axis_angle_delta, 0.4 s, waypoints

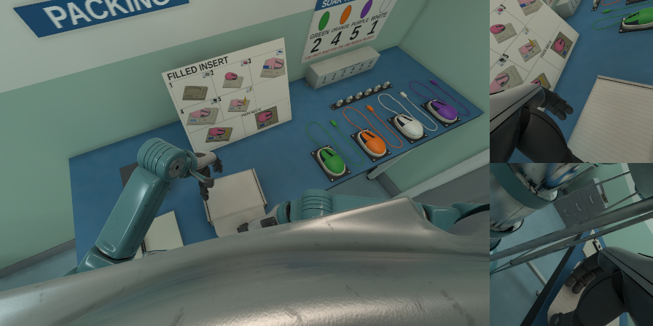R 207 -76 62, 33 6 -94, -18 98 0, 42, tips 15 18 125, 21 76 126, 4 75 125. L 341 26 129, -29 -4 -96, -86 46 24, 87, tips 15 4 124, 21 -98 125, 4 -98 125. Base. Head -13 62. Camera 92 -14 686, 46 -10 -88, -22 -97 0

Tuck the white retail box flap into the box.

right position: 0.5 0.1 -2.4; rotation: 0.33 0.82 -0.47 0.4; gripper: 4.1; thumb: 0.0 0.0 -0.1; index: 0.0 -0.1 0.0
left position: 3.4 -1.7 -3.1; rotation: 0.76 0.61 -0.21 22.1; gripper: 8.6; thumb: 0.0 -0.1 0.0; index: 0.0 0.0 0.0; middle: 0.0 0.0 0.0
base: 0.0 -0.1 0.0
